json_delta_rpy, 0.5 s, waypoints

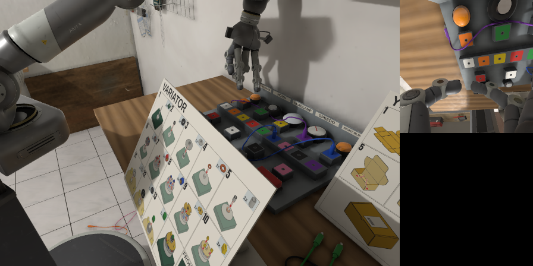R 624 -351 1013, -19 20 -96, -66 -75 -2, 16, tips 0 -21 158, 30 124 157, 0 18 160, -30 125 157. Base. Camera -184 -755 1384, 69 47 -56, 54 -84 -4

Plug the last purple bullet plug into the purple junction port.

{"arm": {"position": {"x": 3.2, "y": -39.5, "z": -19.0}, "rotation": {"roll": -15.1, "pitch": -2.0, "yaw": -44.3}, "thumb": {"thumb_x": 0.0, "thumb_y": -0.2, "thumb_z": 0.1}, "index": {"index_x": 0.0, "index_y": 0.3, "index_z": -0.3}, "middle": {"middle_x": 0.0, "middle_y": 0.1, "middle_z": -0.1}, "ring": {"ring_x": 0.0, "ring_y": -0.1, "ring_z": 0.1}}}
